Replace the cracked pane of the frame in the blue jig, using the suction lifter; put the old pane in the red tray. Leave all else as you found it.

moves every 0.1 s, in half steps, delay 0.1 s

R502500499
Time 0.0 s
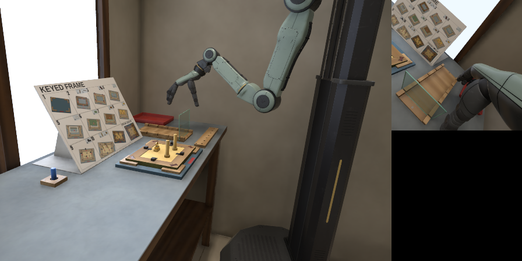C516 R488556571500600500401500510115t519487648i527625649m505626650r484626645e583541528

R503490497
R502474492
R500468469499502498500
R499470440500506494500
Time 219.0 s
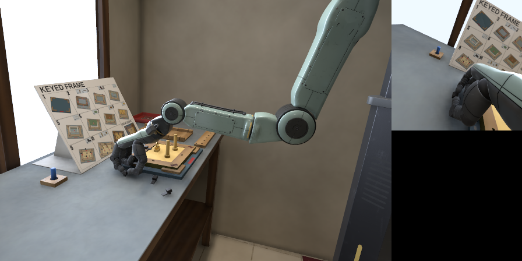C516 R447594443487598485410495544003t522539629i525570631m508552589r486549580e573540427

Rt500501499i500498499r500500499
Rt501504498i501496497m500500497r500500496
Rt501506497i501495497m500500496
Rm500500496r500500496
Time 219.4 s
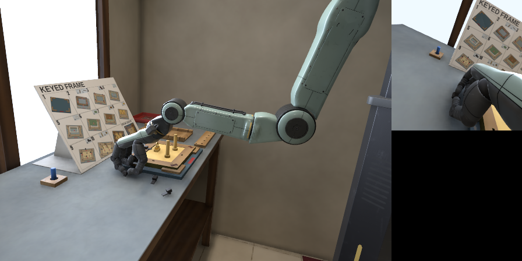C516 R447594443487598485410495544002t522539628i525568630m508552587r486549577e573540427

R504496501t501506498i501494498m500500496r500500497
R504490501m500500496r500500497
R503478503i501494497m500500496r500501497
R505466505m500500496r500501497
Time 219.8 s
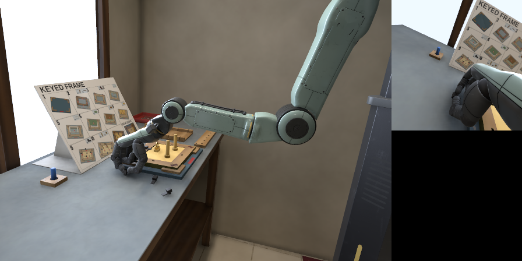C516 R447592443487598485410495544001t522540628i525568631m508552582r486549573e573540427

R517458515507498498500
R535454530514498495500t500506498m500500497r500501497
R552464545520496493500
R564484556525496490500m500501498r500501498
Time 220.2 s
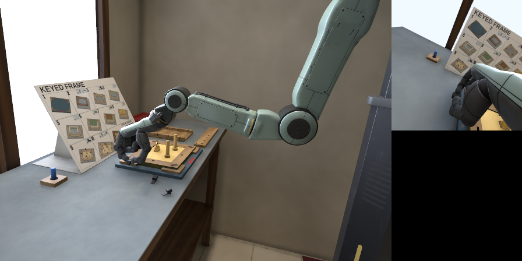C516 R452583447489599492410493542001t522540628i524568631m508552578r486550569e577541427

R565500559527496491500
R558510553525496490500
R544514538519496493500
R527516524510498494500
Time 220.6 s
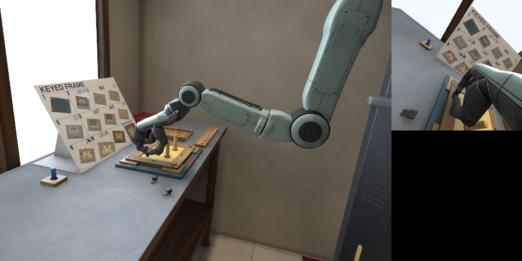C516 R464582458495599509408492538001t522540628i524568631m508553576r486551568e583542426

R515516512505500497500
R507512506502500499500
hold
hold
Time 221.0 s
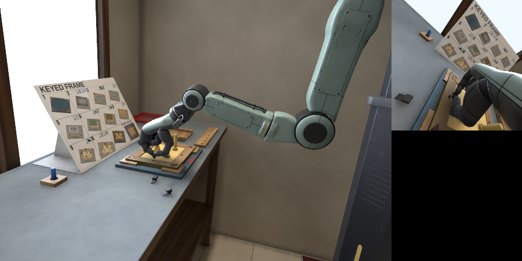C516 R467585462497599514407492537001t522540628i524568631m508553576r486551568e586542425

R504502501
hold
hold
R501502502
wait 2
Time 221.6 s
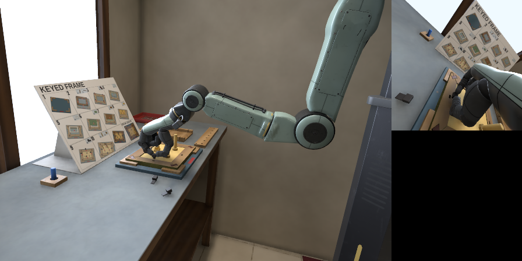C516 R467585462497599514407492537001t522540628i524568631m508553576r486551568e586542425

hold
R503502497498500506500
R502504492499500510500
R503508495500500508500
R504510501
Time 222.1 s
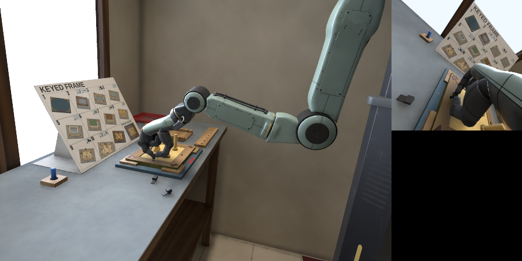C516 R467585460493599514408488537001t522540628i524568631m508553576r486551568e588543424

R501508504
R500506506
R500508506
R503508505
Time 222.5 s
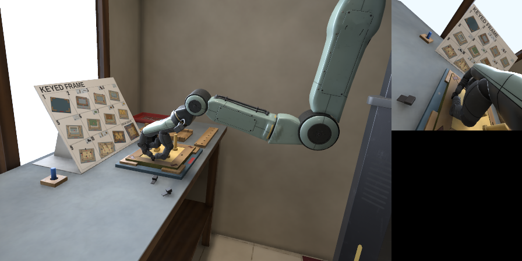C516 R466586461492599514408487537001t522540628i524568631m508553576r486551568e588543424

R503508503
R504512501
hold
hold
